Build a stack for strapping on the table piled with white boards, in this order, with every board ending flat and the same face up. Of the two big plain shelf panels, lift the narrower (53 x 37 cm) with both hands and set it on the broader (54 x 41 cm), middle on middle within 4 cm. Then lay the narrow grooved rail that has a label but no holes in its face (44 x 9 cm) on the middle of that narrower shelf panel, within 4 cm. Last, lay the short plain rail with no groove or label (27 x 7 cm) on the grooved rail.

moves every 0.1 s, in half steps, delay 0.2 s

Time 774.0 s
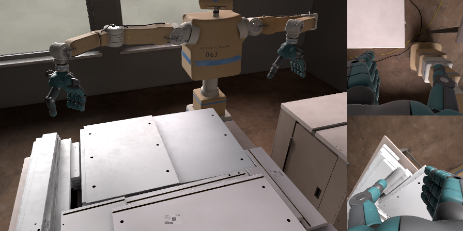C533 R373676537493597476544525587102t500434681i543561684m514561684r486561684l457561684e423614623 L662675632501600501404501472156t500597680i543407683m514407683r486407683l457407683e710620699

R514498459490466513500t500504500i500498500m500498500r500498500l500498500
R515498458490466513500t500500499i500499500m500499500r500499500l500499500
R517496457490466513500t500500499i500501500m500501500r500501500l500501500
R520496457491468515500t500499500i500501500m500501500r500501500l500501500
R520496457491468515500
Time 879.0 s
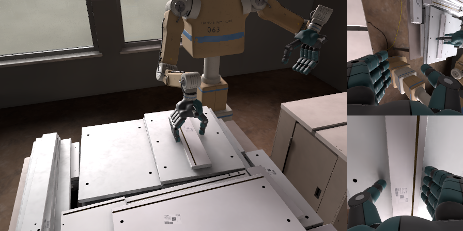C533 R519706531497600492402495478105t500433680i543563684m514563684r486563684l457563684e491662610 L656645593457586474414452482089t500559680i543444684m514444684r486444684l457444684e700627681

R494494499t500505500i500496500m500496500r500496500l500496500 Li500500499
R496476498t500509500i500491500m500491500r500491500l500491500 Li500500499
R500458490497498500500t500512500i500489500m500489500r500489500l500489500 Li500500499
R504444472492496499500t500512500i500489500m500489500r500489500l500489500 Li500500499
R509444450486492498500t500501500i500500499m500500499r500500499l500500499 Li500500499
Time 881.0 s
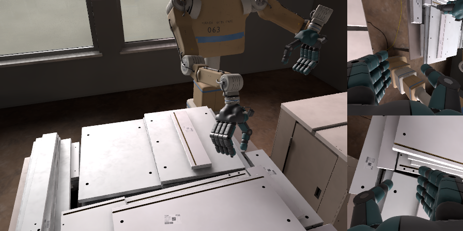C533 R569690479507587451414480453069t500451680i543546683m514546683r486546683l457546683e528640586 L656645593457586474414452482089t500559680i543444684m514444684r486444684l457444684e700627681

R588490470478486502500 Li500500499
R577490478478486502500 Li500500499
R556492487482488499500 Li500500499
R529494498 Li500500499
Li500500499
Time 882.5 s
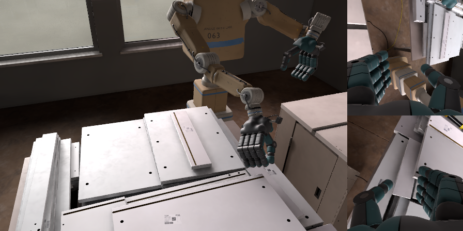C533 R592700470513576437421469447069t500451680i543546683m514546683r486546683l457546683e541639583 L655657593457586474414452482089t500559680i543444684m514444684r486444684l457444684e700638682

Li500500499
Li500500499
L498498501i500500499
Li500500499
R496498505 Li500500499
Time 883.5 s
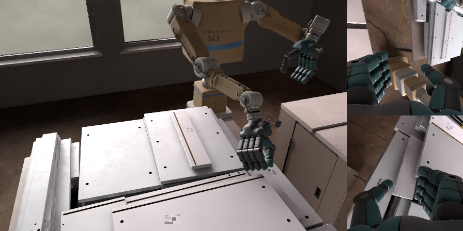C533 R592703470513575436422468447069t500451680i543546683m514546683r486546683l457546683e541643584 L656658593457586474414452482089t500559680i543444684m514444684r486444684l457444684e701639681

R495504506497500500500 Li500500499
R496500505 Li500500499
R495502506 Li500500499
R498500507 Li500500499
R501500507 Li500500499
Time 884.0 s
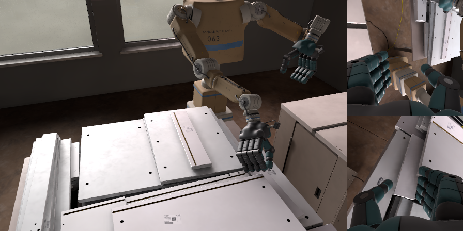C533 R592705471513574434422467447069t500451680i543546683m514546683r486546683l457546683e541645585 L656658593457586474414452482089t500559680i543444684m514444684r486444684l457444684e701639681

R502500506 Li500500499
R503500508 Li500500499
R503498508l500499500 Li500500499
R502500509 Li500500499
R502500509 Li500500499
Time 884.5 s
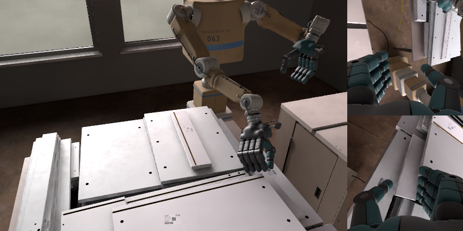C533 R594706471513574434422467447070t500451680i543547683m514547683r486547683l457547683e542643585 L656658593457586474414452482089t500559680i543444684m514444684r486444684l457444684e701639681

R502500509 Li500500499
R502500509 Li500500499
R502498509 Li500500499
R502496509 Li500500499
R502498509l500498500 Li500500499
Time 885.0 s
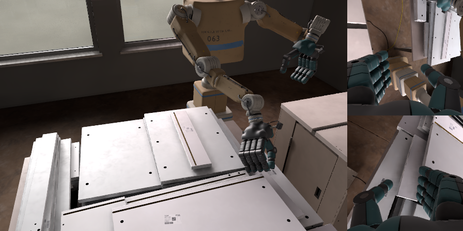C533 R595706471513574434422467447070t500451680i543547683m514547683r486547683l457547683e543643585 L656658593457586474414452482089t500559680i543444684m514444684r486444684l457444684e701639681

Li500500499
R499498508 Li500500499
Li500500499
Li500500499
Li500500499
Li500500499
Rl500497500 Li500500499
Li500500499
Li500500499
Li500500499
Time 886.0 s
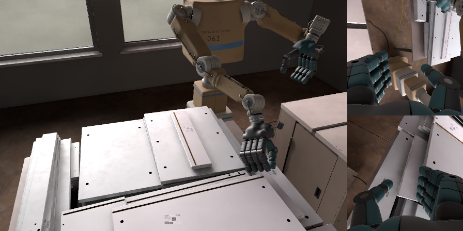C533 R596706471513574434422466447070t500451680i543547683m514547683r486547683l457547683e544642585 L656658593457586474414452482089t500559680i543444684m514444684r486444684l457444684e701639681

Li500500499
R502498509 Li500500499
R505498509l500496500 Li500500499
R506498511 Li500500499
R505498509 Li500500499
R505498509 Li500500499
R506498511 L497496502i500500499
R506498511 Li500500499
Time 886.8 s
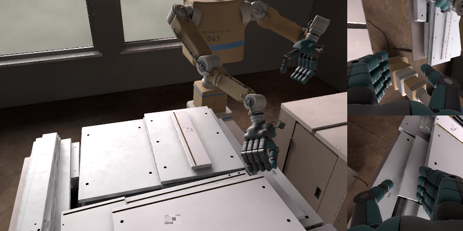C533 R598706472512574434422466447070t500451680i543547683m514547683r486547683l457547683e546640585 L656658593457586474414452482089t500559680i543444684m514444684r486444684l457444684e701639681

R503496510l500495500 Li500500499
R500496510 Li500500499
Li500500499
Li500500499
Li500500499
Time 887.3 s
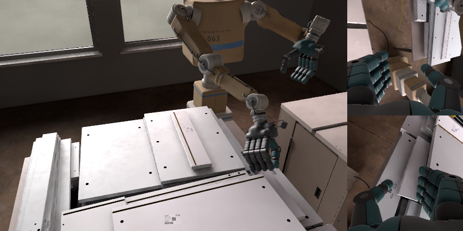C533 R600706472513574434422466447070t500451680i543547683m514547683r486547683l457547683e547639585 L655658593457586474414452482089t500559680i543444684m514444684r486444684l457444684e701639681

R493498508t500503500i500497500m500497500r500497500l500498500 Li500500499
R486496505i500499500m500499500r500499500 Li500500499
R477494503501500494500t500505500i500498500m500498500r500498500 Li500500499
R473496501t500505500i500498500m500498500r500498500l500498500 Li500500499
R473498501t500505500i500497500m500497500r500497500l500497500 Li500500499
R481502502 Li500500499
R486504501t500504500i500497500m500497500r500497500l500497500 Li500500499
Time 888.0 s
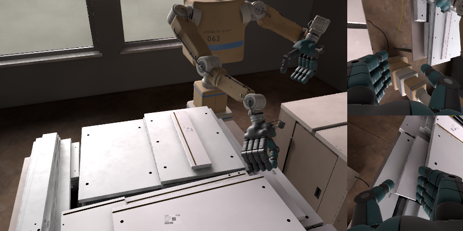C533 R597706472514574434421468447065t500455680i543545684m514545684r486545684l457545684e543643585 L656658593457586474414452482089t500559680i543444684m514444684r486444684l457444684e701639681

R490504503t500498500 Li500500499
R491504505l500498500 Li500500499
R491504507l500498500 Li500500499
R492500506t500498501 Li500500499
Li500500499
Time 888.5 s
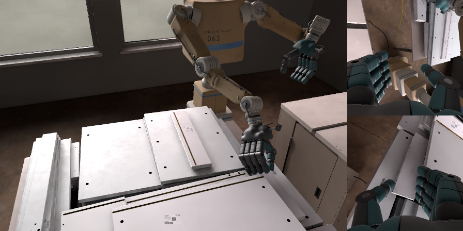C533 R595709471514574435421469447061t500456680i543543684m514543684r486543684l457543684e543642585 L656658593457586474414452482089t500559680i543444684m514444684r486444684l457444684e701639681

Li500500499
Rl500499500 Li500500499
Rt500501500 Li500500499
Rt500504500i500497500m500497500r500497500l500496500 Li500500499
Rt500506499i500495500m500495500r500495500l500495500 Li500500499
Rt500501499i500495500m500495500r500495500l500499500 Li500500499
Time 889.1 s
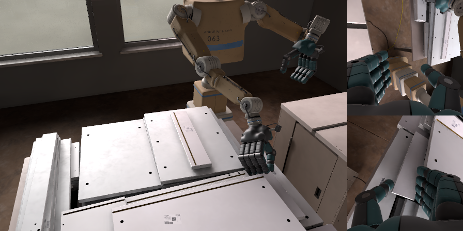C533 R595709471514574434421468447061t500454681i543541684m514541684r486541684l457541684e543642584 L656658593457586474414452482089t500559680i543444684m514444684r486444684l457444684e701639681

Ri500495500m500495500r500495500l500501500 Li500500499
Ri500495500m500495500r500495500 Li500500499
Ri500495500m500495500r500495500 Li500500499
Rt500505499i500498499m500498499r500498499l500498499 Li500500499
Rt500515498i500494499m500494499r500494499l500494499 Li500500499
Rt500524495i500490498m500490498r500490498l500491498 Li500500499
Rt500525494l500489498 Li500500499
Rt500524494i500488498m500488498r500488498l500488498 Li500500499
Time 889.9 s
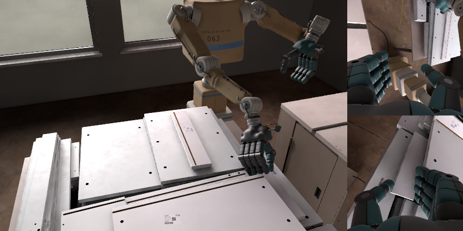C533 R594709471514574434422467447057t500456680i543538683m514538683r486538683l457538684e543642584 L656658593457586474414452482089t500559680i543444684m514444684r486444684l457444684e701639681

Li500500499
Li500500499
Li500500499
Li500500499
Li500500499
R499490508 Li500500499
R499480511 Li500500499
R500470513 Li500500499
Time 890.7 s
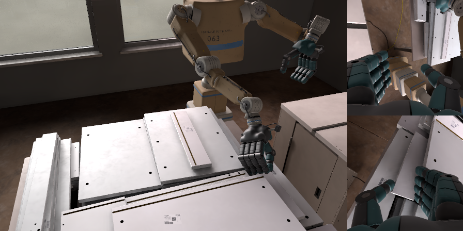C533 R594709471514574434422468447055t500457680i543538684m514538684r486538684l457538684e543642585 L656658593457586474414452482089t500559680i543444684m514444684r486444684l457444684e701639681

R497468515 Li500500499
R494474525499498498500 Li500500499
R488484537 Li500500499
R485490542500498500500 Li500500499
R479490544500496500500 Li500500499
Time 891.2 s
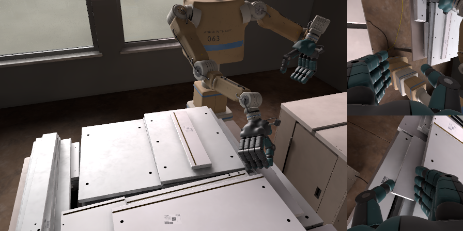C533 R594704476515574435422469447055t500457680i543538684m514538684r486538684l457538684e540652590 L656658593457586474414452482089t500559680i543444684m514444684r486444684l457444684e701639681

R472490549500494500500 Li500500499
R466494554500492500500 Li500500499
R460494556499490498500 Li500500499
R456496557499490498500 Li500500499
R454496558500492500500 Li500500499
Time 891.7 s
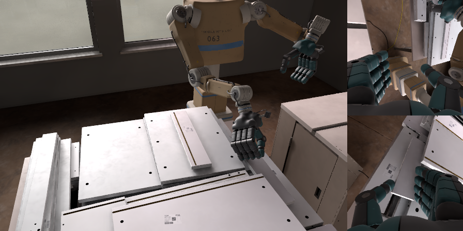C533 R586702489519574436425469442055t500457680i543538684m514538684r486538684l457538684e533667603 L656658593457586474414452482089t500559680i543444684m514444684r486444684l457444684e701639681

R457496559500492500500 Li500500499
R458498560500492500500 Li500500499
R459502562500492500500 Li500500499
R458502563500494500500 Li500500499
R458502560501494502500 Li500500499
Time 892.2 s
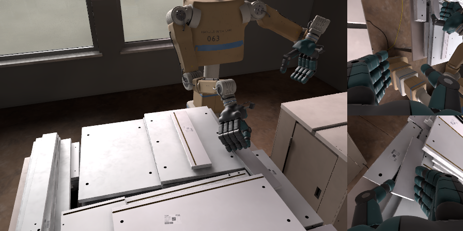C533 R575702505524574437430468436055t500457680i543538684m514538684r486538684l457538684e526678619 L656658593457586474414452482089t500559680i543444684m514444684r486444684l457444684e701639681

R459502555501494502500 Li500500499
R462502552502496499500 Li500500499
R464504548502498499500 Li500500499
R466504547 Li500500499
R471504540 Li500500499
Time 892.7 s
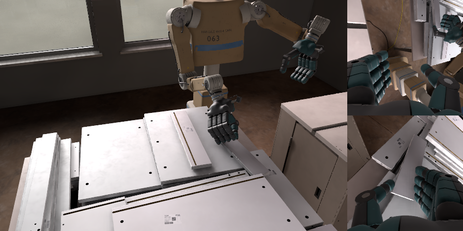C533 R565703519527574438433468433055t500457680i543538684m514538684r486538684l457538684e521684633 L656658593457586474414452482089t500559680i543444684m514444684r486444684l457444684e700639681

R473502536 Li500500499
R476502531 Li500500499
R478500530502504499500 Li500500499
R481500528 Li500500499
R484500522 Li500500499
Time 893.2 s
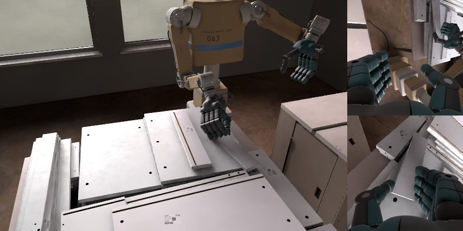C533 R558704529526574438432468434055t500457680i543538684m514538684r486538684l457538684e518687643 L655658593457586474414452482089t500559680i543444684m514444684r486444684l457444684e700640681

R490500513501502502500 Li500500499
Li500500499
Li500500499
Li500500499
Rt500517497i500492498m500492498r500492498l500492498 Li500500499
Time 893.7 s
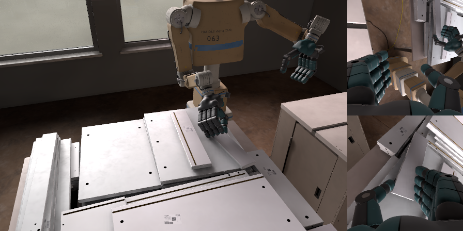C533 R556704532525574437432467434055t500457680i543538684m514538684r486538684l457538684e519687646 L656658593457586474414452482089t500559680i543444684m514444684r486444684l457444684e700640681

Rt500505500i500498500m500498500r500498500l500498500 Li500500499
Rt500499500i500501500m500501500r500501500l500501500 Li500500499
Rt500499500i500501500m500501500r500501500l500501500 Li500500499
Rt500499500i500502500m500502500r500502500l500502500 Li500500499
Rt500498500i500502500m500502500r500502500l500503500 Li500500499
Rt500494500i500507500m500507500r500507500l500508500 Li500500499
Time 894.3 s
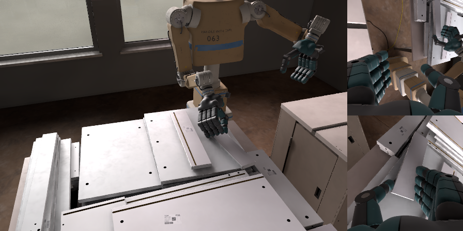C533 R556704532525574438432468434059t500455680i543540684m514540684r486540684l457540684e519687646 L656658593457586474414452482089t500559680i543444684m514444684r486444684l457444684e700640681

Rt500487500i500512500m500512500r500512500l500515500 Li500500499
Rt500483500i500513500m500513500r500513500l500515500 Li500500499
Rt500485500l500510500 Li500500499
Rt500495500l500504500 Li500500499
Rt500501500 Li500500499
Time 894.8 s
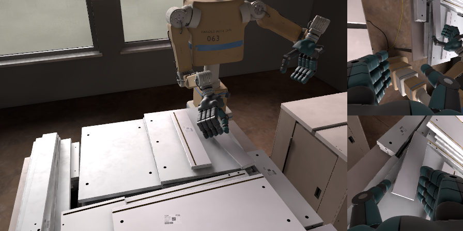C533 R556704532525574438432468434087t500441680i543554684m514554684r486554684l457554684e519687646 L656658593457586474414452482089t500559680i543444684m514444684r486444684l457444684e700640681

Li500500499
Li500500499
Li500500499
Li500500499
Li500500499
R499496498502500499500 Li500500499
R504492489508506501500 Li500500499
R507486479518512504500 Li500500499
R511486471526516505500 Li500500499
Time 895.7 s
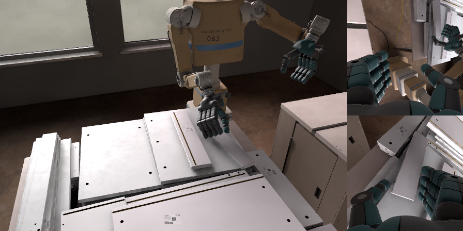C533 R557704531524576439431470435087t500441680i543554684m514554684r486554684l457554684e519687643 L656658593457586474414452482089t500559680i543444684m514444684r486444684l457444684e700640681

R511488469529516505500 Li500500499
R509490470529518505500 Li500500499
R509492473529518505500 Li500500499
R511492471529518505500 Li500500499
R511494469529518505500 Li500500499
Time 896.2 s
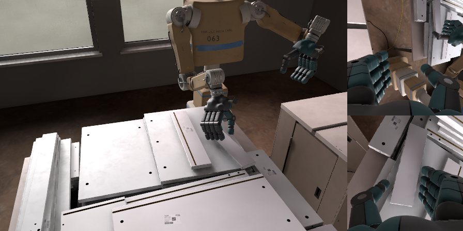C533 R560702523512590458422483440087t500441680i543555684m514555684r486555684l457555684e522679618 L656658593457586474414452482089t500559680i543444684m514444684r486444684l457444684e700639681

R512498463529518505500 Li500500499
R515504461531518504500 Li500500499
R515504458529516505500 Li500500499
R512506460526516505500 Li500500499
R509508473520512502500 Li500500499
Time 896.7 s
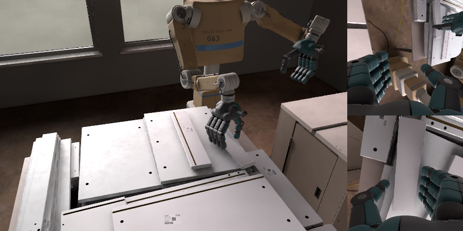C533 R564704513502599485413494451087t500442680i543555684m514555684r486555684l457555684e526661593 L656658593457586474414452482089t500559680i543444684m514444684r486444684l457444684e701639681

R505510484511508501500 Li500500499
R502512493 Li500500499
R498510497 Li500500499
Li500500499
R498502501 Li500500499
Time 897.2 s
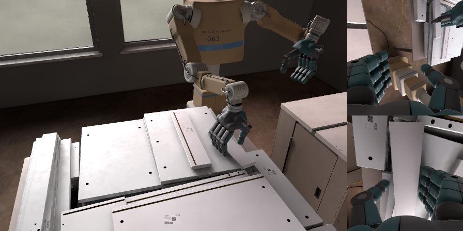C533 R566707508499600496410497457087t500442680i543554684m514554684r486554684l457554684e529650584 L656658593457586474414452482089t500559680i543444684m514444684r486444684l457444684e701639682

Li500500499
Li500500499
Rl500500499 Li500500499
Li500500499
Li500500499
Rt500503500i500497500m500497500r500497500l500497500 Li500500499
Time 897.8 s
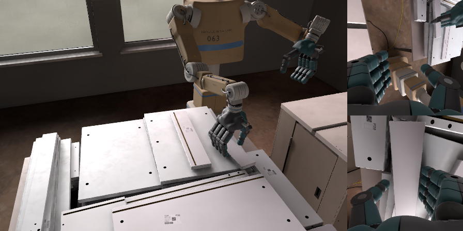C533 R566707507498600495410496457088t500442680i543555684m514555684r486555684l457555684e529650584 L656658593457586474414452482089t500559680i543444684m514444684r486444684l457444684e701639681

Rt500509500i500491500m500491500r500491500l500491500 Li500500499
Rt500512500i500488500m500488500r500488500l500488500 Li500500499
Rt500512500i500488500m500488500r500488500l500488500 Li500500499
Rt500512500i500489500m500489500r500489500l500489500 Li500500499
Rt500504499i500499499m500499499r500499499l500499499 Li500500499
Rt500514498i500497499m500497499r500497499l500497499 Li500500499
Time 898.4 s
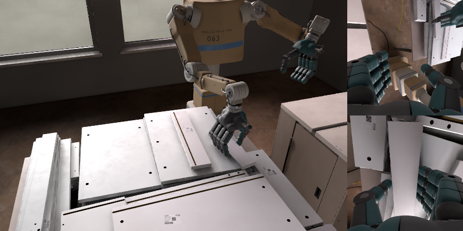C533 R566707507498600495410496456069t500450681i543545684m514545684r486545684l457545684e529650584 L655658593457586474414452482089t500559680i543444684m514444684r486444684l457444684e701639681

Rt500523495i500493498m500493498r500493498l500493498 Li500500499
Rt500524495i500491499m500491499r500491499l500491499 Li500500499
Rt500525494i500488498m500488498r500488498l500488498 Li500500499
Rt500524495i500487498m500487498r500487498l500487498 Li500500499
Li500500499
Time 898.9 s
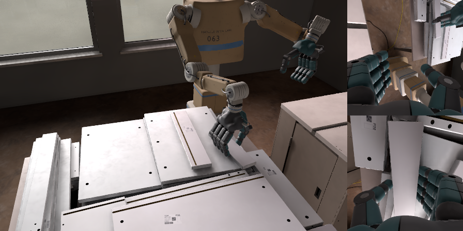C533 R566707507498600495410496456067t500453680i543545683m514545683r486545683l457545683e529650584 L656658593457586474414452482089t500559680i543444684m514444684r486444684l457444684e701639681

Li500500499
R498500504 Li500500499
R498490504e501484494 L497486502i500500499e494500489
R498472504e501466494 L497468502i500500499e494484489
R498452501e501450494 L498452504i500500499e495468486
R497440502e504444492 L499444506i500500499e496462485
R496446505e504444492 L498448504i500500499e493466485
R498452504e505442491 L498452501i500500499e491470485
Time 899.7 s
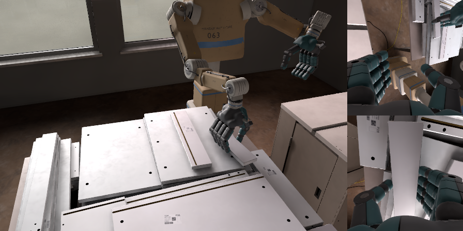C533 R566699507499600495410497456067t500453680i543545683m514545683r486545683l457545683e529643584 L656649593457586474414452482089t500559680i543444684m514444684r486444684l457444684e701631681

R498454501e505442491 L498454501i500500499e492472486
R498458501e505444491 L497460502i500500499e490474487
R497470502e505450494 L497474502i500500499e487486490
R496488505 Li500500499
L498496504i500500499
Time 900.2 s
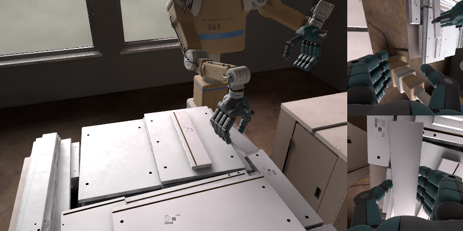C533 R566689507499600495410497456067t500453680i543545683m514545683r486545683l457545683e529632585 L655639593457586474414452482089t500559680i543444684m514444684r486444684l457444684e700621681

Li500500499
Li500500499
Li500500499
R485496509 Li500500499
R459504522 Li500500499
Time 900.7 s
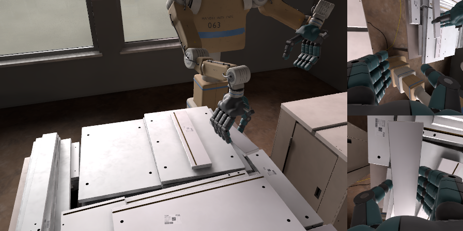C533 R566689507499600495410497456067t500453680i543545683m514545683r486545683l457545683e529632585 L655639593457586474414452482089t500559680i543444684m514444684r486444684l457444684e700621681

R432512533500504500500 Li500500499
R412514540502508499500 Li500500499
R405512544502512499500 Li500500499
R402510546500516500500 Li500500499
R404506546500516500500 Li500500499
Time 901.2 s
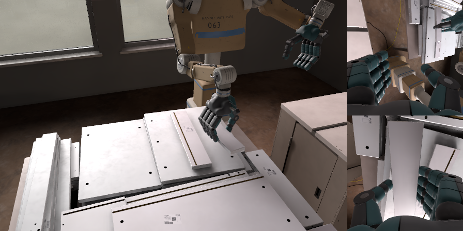C533 R548692516499600495408497461067t500453680i543545683m514545683r486545683l457545683e515644593 L655639593457586474414452482089t500559680i543444684m514444684r486444684l457444684e700621681

R404506546503516500500 Li500500499
R410510544503516500500 Li500500499
R421516539501514502500 Li500500499
R438520528500508500500 Li500500499
R456522519500504500500 Li500500499
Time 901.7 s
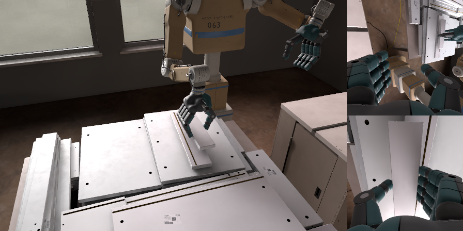C533 R524696527499600495403497475067t500453680i543545683m514545683r486545683l457545683e496653604 L655639593457586474414452482089t500559680i543444684m514444684r486444684l457444684e700621681

R474522512503502500500 Li500500499
R489518506 Li500500499
R497508502 Li500500499
Li500500499
R498496504 Li500500499
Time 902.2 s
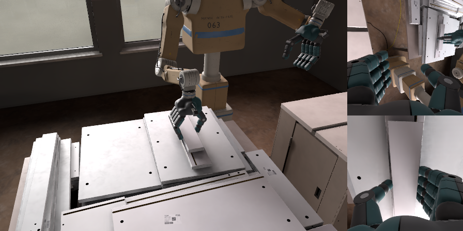C533 R518702529499600496403498477067t500453680i543545683m514545683r486545683l457545683e491654608 L655639593457586474414452482089t500559680i543444684m514444684r486444684l457444684e700621681

Li500500499
Li500500499
R498498501t500513498i500493499m500493499r500493499l500493499 Li500500499
R498500501t500501500i500499500m500499500r500499500l500499500 Li500500499
R498500501t500499500i500501500m500501500r500501500l500501500 Li500500499
Rt500499500i500502500m500502500r500502500l500502500 Li500500499
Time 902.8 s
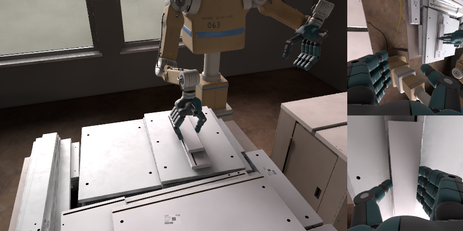C533 R518702530498600496403498477067t500452680i543545683m514545683r486545683l457545683e491655608 L655639593457586474414452482089t500559680i543444684m514444684r486444684l457444684e700621681

Rt500499500i500503500m500503500r500503500l500503500 Li500500499
Rt500498500i500503500m500503500r500503500l500503500 Li500500499
Rt500492500i500508500m500508500r500508500l500508500 Li500500499
Rt500490500i500508500m500508500r500508500l500508500 Li500500499
Rt500492500 Li500500499
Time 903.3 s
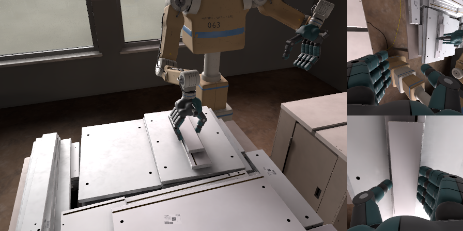C533 R518702530498600496403497477076t500448680i543550683m514550683r486550683l457550683e491655608 L655639593457586474414452482089t500559680i543444684m514444684r486444684l457444684e700621681

Li500500499
Li500500499
Ri500501500m500501500r500501500l500501500 Li500500499
Li500500499
Li500500499
Li500500499
Li500500499
Li500500499
Li500500499
R498490501t500495500i500505500m500505500r500505500l500505500 Li500500499
R498474501t500490500i500510500m500510500r500510500l500510500 Li500500499
R497458500497500500500t500488500i500512500m500512500r500512500l500512500 Li500500499
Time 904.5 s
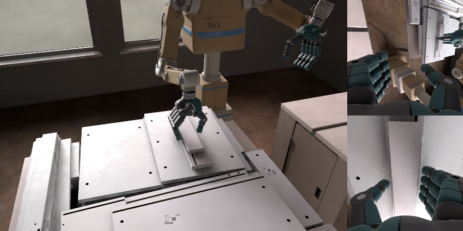C533 R518702530498600496403497477089t500441680i543556683m514556683r486556683l457556683e491655608 L655639593457586474414452482089t500559680i543444684m514444684r486444684l457444684e700621681

R491448495494500499500 Li500500499
R483442488492500499500 Li500500499
R473438478487500500500 Li500500499
R463438468482500499500t500498500 Li500500499
R454440457479500499500 Li500500499
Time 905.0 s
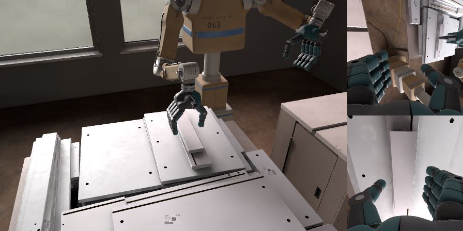C533 R516690527499600491403497477112t500430680i543568683m514568683r486568683l457568683e485651605 L655639593457586474414452482089t500559680i543444684m514444684r486444684l457444684e700621681

R449444454477500500500 Li500500499
R445446449474500500500 Li500500499
R448450452476500498500 Li500500499
R455456459479500499500 Li500500499
R467466470484500499500 Li500500499
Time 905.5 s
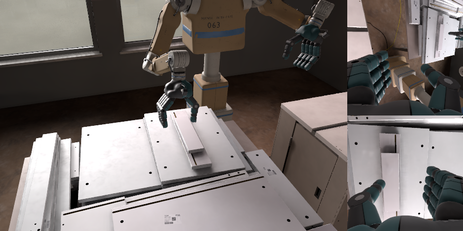C533 R504675514499596470403492478114t500429680i543568683m514568683r486568683l457568683e470643603 L655639593457586474414452482089t500559680i543444684m514444684r486444684l457444684e700621681

R485482487 Li500500499
R496494498496500501500 Li500500499
Li500500499
Li500500499
Li500500499
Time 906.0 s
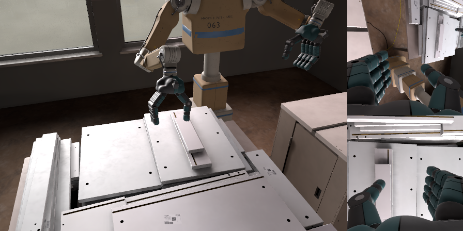C533 R498670509500592462403491479114t500429680i543568683m514568683r486568683l457568683e466641603 L655639593457586474414452482089t500559680i543444684m514444684r486444684l457444684e700621681

Li500500499
Li500500499
Li500500499
Li500500499
Li500500499
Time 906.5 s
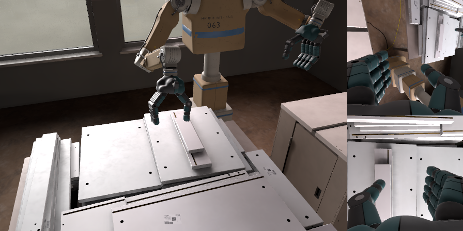C533 R498670509499592462403491479114t500429680i543568683m514568683r486568683l457568683e466641603 L655639593457586474414452482089t500559680i543444684m514444684r486444684l457444684e700621681

Li500500499
Li500500499
Li500500499
